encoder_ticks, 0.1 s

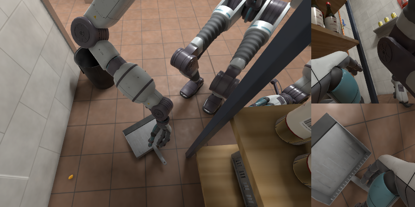R joints 93 31 -111 106 17 -52 -64, 541 0 138, 77 9 -63, -62 34 -71, 52, tips 21 22 153, 30 94 155, 6 95 154. L joints -30 26 5 115 0 54 25, 204 254 347, 67 -48 -56, -62 5 -78, 119, tips 21 14 152, 30 -130 154, 6 -130 154. Torso joints 87. Camera 703 155 978, -37 -33 -87, -66 75 -1
3101,2402,780,3250,2237,1460,1325,52,21,22,153,30,94,155,6,95,154,1704,2340,2099,3356,2047,2660,2338,119,21,14,152,30,-130,154,6,-130,154,87

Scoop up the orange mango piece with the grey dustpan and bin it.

3093,2313,752,3196,2252,1345,1324,52,22,22,153,30,93,155,6,95,154,1704,2340,2100,3356,2047,2660,2338,119,21,13,152,30,-130,154,6,-130,154,86
